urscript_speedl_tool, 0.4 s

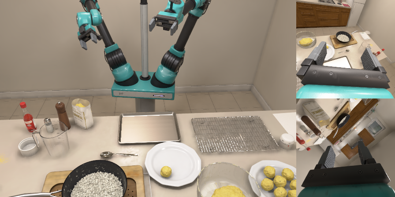R -335 546 1292, 28 44 -85, 84 -55 -1, 63. L 58 395 1101, -40 24 -89, -92 -4 40, 94. Camera 926, 0 58 81, 100 1 0

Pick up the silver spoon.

speedl(in_tool([0.025, 0.002, 0.240, 0.49, 0.57, 0.27]), a=5) # right
rq_move(175) # right
speedl(in_tool([0.000, 0.000, 0.000, 0.00, 0.00, 0.00]), a=5) # left
rq_move(0) # left
